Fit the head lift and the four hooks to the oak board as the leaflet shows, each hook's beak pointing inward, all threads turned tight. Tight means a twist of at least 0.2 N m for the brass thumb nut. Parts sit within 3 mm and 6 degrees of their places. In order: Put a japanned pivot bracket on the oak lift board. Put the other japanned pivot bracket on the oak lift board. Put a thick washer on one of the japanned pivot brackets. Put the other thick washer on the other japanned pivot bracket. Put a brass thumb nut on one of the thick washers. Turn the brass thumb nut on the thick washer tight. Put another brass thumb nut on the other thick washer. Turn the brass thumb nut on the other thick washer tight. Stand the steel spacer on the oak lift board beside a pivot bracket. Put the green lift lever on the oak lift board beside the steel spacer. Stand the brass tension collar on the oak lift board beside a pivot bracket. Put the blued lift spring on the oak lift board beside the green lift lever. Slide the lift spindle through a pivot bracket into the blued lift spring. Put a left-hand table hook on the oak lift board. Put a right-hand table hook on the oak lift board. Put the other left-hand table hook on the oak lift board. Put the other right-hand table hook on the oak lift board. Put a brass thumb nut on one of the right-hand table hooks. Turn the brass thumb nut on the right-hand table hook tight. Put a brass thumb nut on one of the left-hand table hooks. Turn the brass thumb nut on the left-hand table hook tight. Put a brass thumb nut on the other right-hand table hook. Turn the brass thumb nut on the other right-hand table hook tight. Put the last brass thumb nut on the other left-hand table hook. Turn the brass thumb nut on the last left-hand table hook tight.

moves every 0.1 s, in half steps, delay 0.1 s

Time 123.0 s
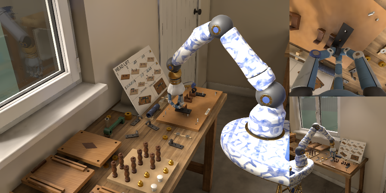C528 R537709599510599509453512412001t500490645i506507644m496506644e576591554

hold
hold
R500494500
R500490500
R502486499
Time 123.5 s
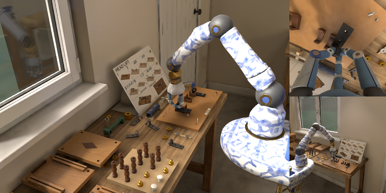C528 R536708599509599509453512412001t500490645i506507644m496506644e576591554

R502484499
R500486500
R500488500502500499500
R500492500
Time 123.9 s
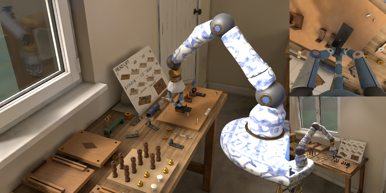C528 R537706599510599509453512412001t500490645i506507644m496506644e577589553

hold
hold
R500500500497500500500
R501502502493500504500
R504504505490500506500
